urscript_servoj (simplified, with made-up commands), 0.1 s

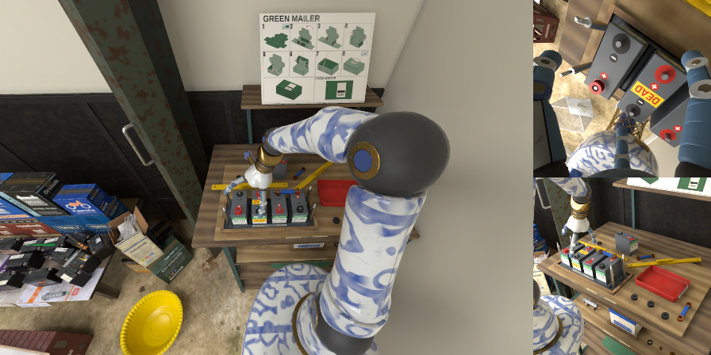R joints 10 15 30 115 16 47 98, 435 193 996, 0 34 -94, 0 -94 -34, 142, tips 0 -82 146, 71 41 147, -71 41 146. Torso joints 526. Base. Camera 19 148 1549, 67 -2 -74, -4 -100 0
servoj([0.1761, 0.2691, 0.5188, 2.0034, 0.2798, 0.8144, 1.7068])
rq_move(0)
set_thumb([0.000, -0.082, 0.146])
set_index([0.071, 0.041, 0.147])
set_middle([-0.071, 0.041, 0.146])
set_torso([0.526])
set_base([0.000, 0.000, 0.0000])

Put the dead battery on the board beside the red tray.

servoj([0.1690, 0.2953, 0.5143, 2.0143, 0.2746, 0.7793, 1.7023])
set_middle([-0.071, 0.041, 0.147])
